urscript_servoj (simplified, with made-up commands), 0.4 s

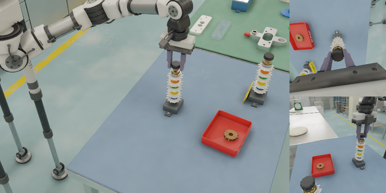R joints -54 108 80 63 78 107 72, 811 214 201, 0 0 -100, -100 -10 0, 34. Torso joints 536. Camera 1188 -713 936, -36 66 -66, 88 47 0
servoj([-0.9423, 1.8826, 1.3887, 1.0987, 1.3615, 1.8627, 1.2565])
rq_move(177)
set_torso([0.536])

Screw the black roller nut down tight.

servoj([-0.9323, 1.8573, 1.3500, 1.0905, 1.4006, 1.8928, 2.1660])
rq_move(200)
